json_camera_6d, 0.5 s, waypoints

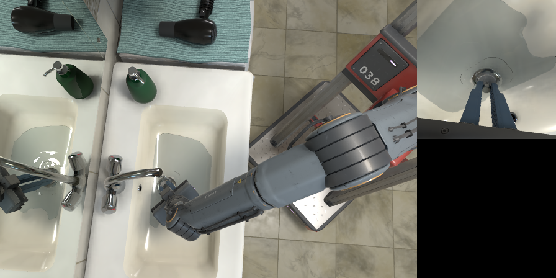R -133 153 1066, -29 -16 94, -76 64 -12, 16. Camera 1853, 0 -19 -98
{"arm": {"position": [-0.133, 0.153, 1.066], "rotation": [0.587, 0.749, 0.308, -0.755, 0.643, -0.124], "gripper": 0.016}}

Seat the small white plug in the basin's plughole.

{"arm": {"position": [-0.132, 0.153, 1.066], "rotation": [0.593, 0.745, 0.306, -0.749, 0.650, -0.128], "gripper": 0.034}}
